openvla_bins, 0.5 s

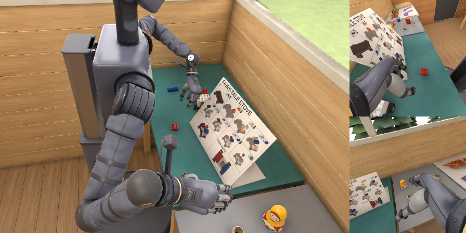R 82 173 682, 21 9 97, 94 27 -22, 96, tips 15 -12 123, 21 106 124, 4 106 125, -13 107 122, -28 104 102. L 51 -71 1328, -40 80 45, -49 -60 63, 31, tips 15 -15 124, 15 -78 126, 6 -44 74, -10 -40 66, -21 -39 60. Base. Camera 1723, 5 -74 -67

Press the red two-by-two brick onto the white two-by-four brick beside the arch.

128 128 128 128 128 128 255 128 128 128 128 128 128 128 128 128 128 128 128 128 128 128 111 167 110 126 183 170 82 128 128 128 128 128 128 128 128 128 128 128 128 128 128 128 128 128 128
